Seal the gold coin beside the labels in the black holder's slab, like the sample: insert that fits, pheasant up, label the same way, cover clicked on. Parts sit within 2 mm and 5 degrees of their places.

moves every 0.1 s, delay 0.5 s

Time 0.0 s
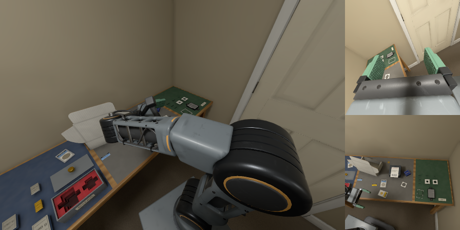C540 R496570339582513556552524418094e527540273

hold
R500498500
R500493500e500494500
R500487500e500486500
R500482500e500480500
R500477500e500479500
R500474500e501479499
R500476500e501479500
R500478500e500479500
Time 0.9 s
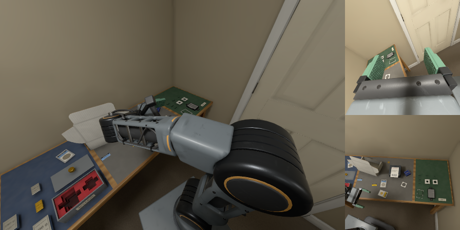C540 R496570339582513556552524418094e528540273

R500479500e500479500
R501479500e500479500
R501480500e500479500
R500480500e500479500
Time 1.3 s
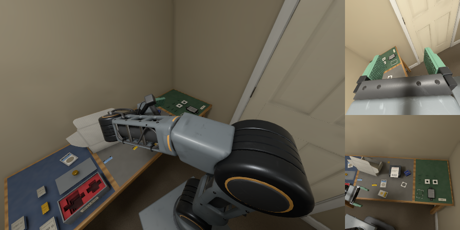C540 R496569339582513556552524418094e528540273

R500479500e500479500
R500478500e500479500
R500479500e500479500
R500481500e499479500
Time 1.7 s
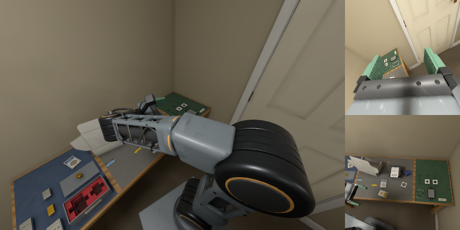C540 R496569339582513556552524418094e528540273

R500481501e499479500
R500483501e499479501
R500488500e498483501
Re499491501
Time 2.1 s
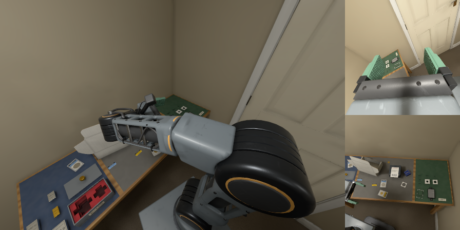C540 R496568339582513556552524418094e528540273

hold
hold
hold
hold
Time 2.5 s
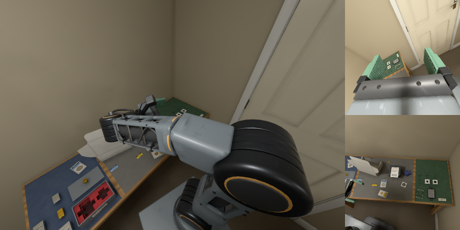C540 R496570339582513556552524418094e528540273

B502500497
B508500488
B516500473
B525499457
R500500502 B533498445
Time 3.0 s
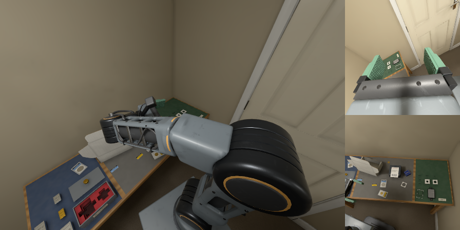C540 R496571339582513556552524418094e527540273

B539498437
B543497432
B545497428
B544497430
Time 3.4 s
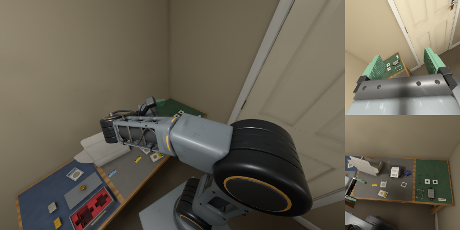C540 R496570339582513556552525418094e527540273

B541497435
B537498441
B532498452
B524499464
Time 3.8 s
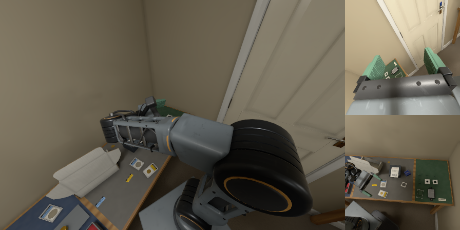C540 R496570339582513556552524418094e528540273

B515499477
hold
R500499498
hold
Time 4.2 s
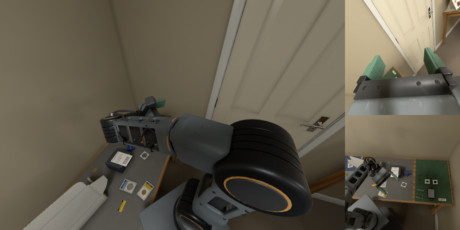C540 R496570339582513556552524418094e528540272

hold
hold
hold
R498503504498497501464 B500500500
